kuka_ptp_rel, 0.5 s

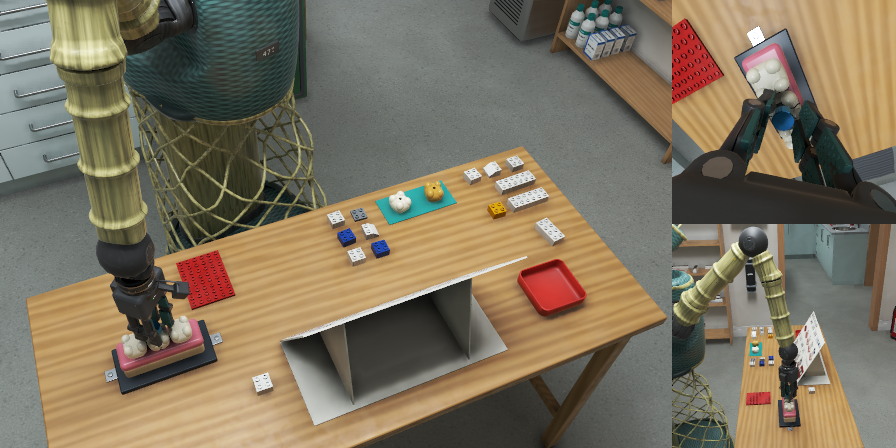R joints 142 18 -28 126 17 -13 101, 497 -502 123, 0 0 -100, 50 -87 0, 33. Torso joints 641. Base. Camera 1195 -675 1204, -48 42 -77, 65 76 1

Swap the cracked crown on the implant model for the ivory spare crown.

PTP_REL {A1 2.15, A2 4.00, A3 2.07, A4 0.13, A5 -24.21, A6 0.81, A7 -29.55}
GRIP(17.8)
